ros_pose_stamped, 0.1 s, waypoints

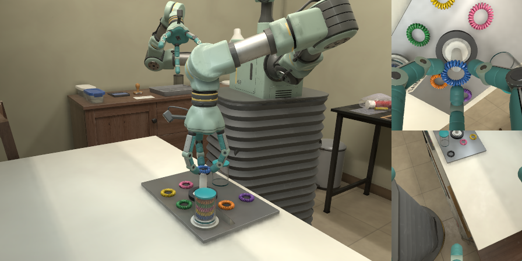R 359 -23 326, 15 75 -65, 81 -46 -35, 142, tips 0 -82 147, 71 41 147, -71 41 147. L 448 442 91, 0 0 -100, -12 -99 0, 32, tips 0 23 146, 22 -13 146, -21 -12 147. Camera 715 1102 388, -33 -90 -28, -94 35 1
right_pose: {position: {x: 0.3591, y: -0.0230, z: 0.3259}, orientation: {x: -0.818, y: -0.393, z: -0.252, w: 0.337}}
right_gripper: {position: 0.1421}
right_thumb: {thumb_x: 0.0000, thumb_y: -0.0818, thumb_z: 0.1467}
right_index: {index_x: 0.0707, index_y: 0.0408, index_z: 0.1467}
right_middle: {middle_x: -0.0707, middle_y: 0.0408, middle_z: 0.1467}
left_pose: {position: {x: 0.4481, y: 0.4421, z: 0.0914}, orientation: {x: 0.998, y: -0.060, z: -0.002, w: 0.001}}
left_gripper: {position: 0.0322}
left_thumb: {thumb_x: 0.0000, thumb_y: 0.0232, thumb_z: 0.1465}
left_index: {index_x: 0.0219, index_y: -0.0126, index_z: 0.1464}
left_middle: {middle_x: -0.0208, middle_y: -0.0116, middle_z: 0.1465}

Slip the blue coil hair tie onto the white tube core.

right_pose: {position: {x: 0.3590, y: -0.0233, z: 0.3259}, orientation: {x: -0.818, y: -0.393, z: -0.252, w: 0.337}}
left_pose: {position: {x: 0.4472, y: 0.4414, z: 0.0558}, orientation: {x: 0.998, y: -0.060, z: -0.003, w: 0.003}}
left_gripper: {position: 0.0185}
left_thumb: {thumb_x: 0.0000, thumb_y: 0.0156, thumb_z: 0.1437}
left_index: {index_x: 0.0109, index_y: -0.0065, index_z: 0.1417}
left_middle: {middle_x: -0.0094, middle_y: -0.0056, middle_z: 0.1416}
